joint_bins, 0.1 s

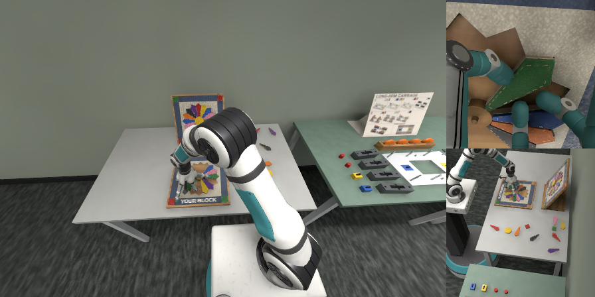R joints -43 36 108 -1 35 5, 430 348 25, 0 -1 -100, 78 63 0, 31, tips 0 -25 133, 104 -34 136, 14 20 133, -13 17 133, -108 -35 134. Torso joints 654. Base. Camera 20 185 797, 66 -4 -75, -5 -100 0

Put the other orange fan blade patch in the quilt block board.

128 127 128 128 128 128 61 128 127 128 128 128 128 128 128 128 127 129 128 128 128 128 128 128 128 128
